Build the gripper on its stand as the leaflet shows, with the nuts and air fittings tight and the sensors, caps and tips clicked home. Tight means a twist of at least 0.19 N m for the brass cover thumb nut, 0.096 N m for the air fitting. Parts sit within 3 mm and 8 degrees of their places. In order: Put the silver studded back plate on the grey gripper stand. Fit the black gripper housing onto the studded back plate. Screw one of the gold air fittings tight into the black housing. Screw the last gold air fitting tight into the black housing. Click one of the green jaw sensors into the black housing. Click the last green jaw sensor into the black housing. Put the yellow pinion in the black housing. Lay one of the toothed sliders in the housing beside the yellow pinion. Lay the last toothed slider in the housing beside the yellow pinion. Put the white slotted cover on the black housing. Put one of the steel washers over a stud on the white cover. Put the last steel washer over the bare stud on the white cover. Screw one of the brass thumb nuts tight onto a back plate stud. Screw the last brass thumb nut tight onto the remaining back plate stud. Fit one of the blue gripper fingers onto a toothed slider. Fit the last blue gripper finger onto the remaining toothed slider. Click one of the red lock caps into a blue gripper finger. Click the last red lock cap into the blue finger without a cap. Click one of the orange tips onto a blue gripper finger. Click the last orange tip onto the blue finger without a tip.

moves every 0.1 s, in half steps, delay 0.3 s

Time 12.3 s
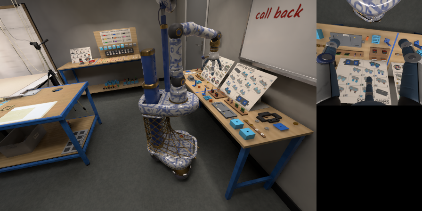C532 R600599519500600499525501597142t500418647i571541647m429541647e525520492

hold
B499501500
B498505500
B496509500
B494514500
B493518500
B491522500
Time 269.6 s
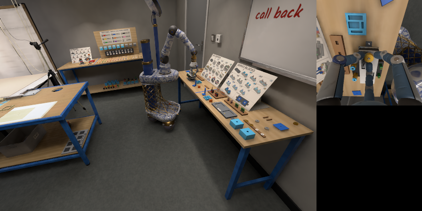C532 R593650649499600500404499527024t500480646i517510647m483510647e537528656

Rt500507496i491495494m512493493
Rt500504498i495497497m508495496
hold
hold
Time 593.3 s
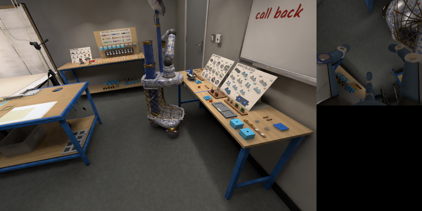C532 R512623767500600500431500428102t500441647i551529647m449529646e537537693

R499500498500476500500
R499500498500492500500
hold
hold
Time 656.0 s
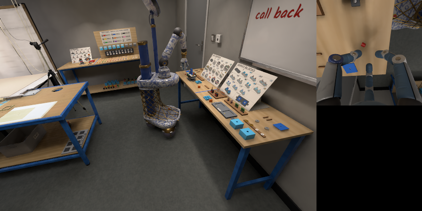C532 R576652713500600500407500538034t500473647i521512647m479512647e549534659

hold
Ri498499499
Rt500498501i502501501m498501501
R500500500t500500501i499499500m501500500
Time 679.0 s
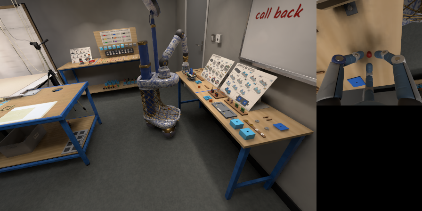C532 R580665709500600500416500555031t500477646i520512647m480512647e555539662

R500502500t500505500i495497500m505498500
Rt500505500i495497500m505498500
Rt500505500i495497500m505498500
Rt500505500m505497500
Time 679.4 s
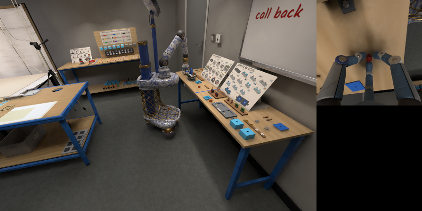C532 R580669709500600500416500555019t500483647i515508647m484509647e557541665

Rt500502498i495497497m504497497
Rt500505496i491495494m508495494
Rt500508495i488493492m511493492
Ri489495494m511494494
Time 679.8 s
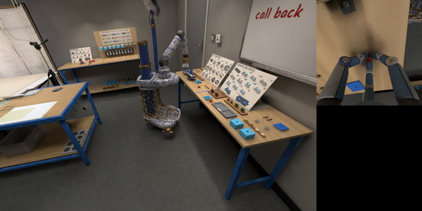C532 R580669709500600500416500555012t500487647i512507648m487508648e557541665

hold
hold
R500492500
R500486500
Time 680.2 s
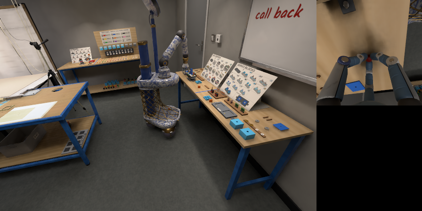C532 R580669709500600500416500555010t500487646i511505646m488507646e557541665

R499484498
R500486500
R500490500
hold
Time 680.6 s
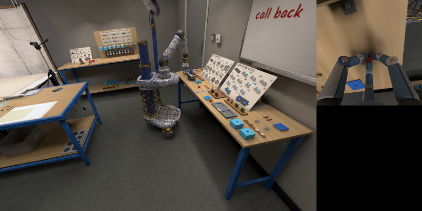C532 R580667708500600500417500555010t500487646i510506646m488507646e557540664

hold
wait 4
R500480500
R500458496500504500500
R501438483500516500500
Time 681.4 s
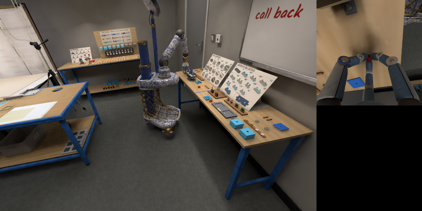C532 R580666708500600500416500555010t500487646i510506646m488507646e556539663

R505428466500532500500
R510430440500556500500
R514438416498580501500
R519444404499594503500
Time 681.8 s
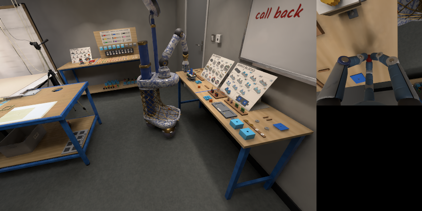C532 R581657707500600500420500560010t500487646i510506646m488507646e551535659

R519446401501596502500
R516450408500588500500
R513458422498576501500
R512470443498554501500
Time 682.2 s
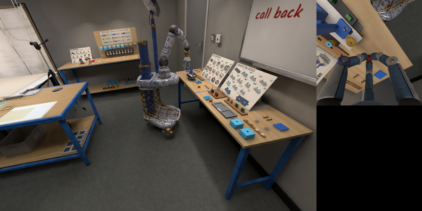C532 R583643690501600500463500593010t500487646i510506646m488507646e536526651

R509482464498534501500
R504492483498516501500
hold
hold
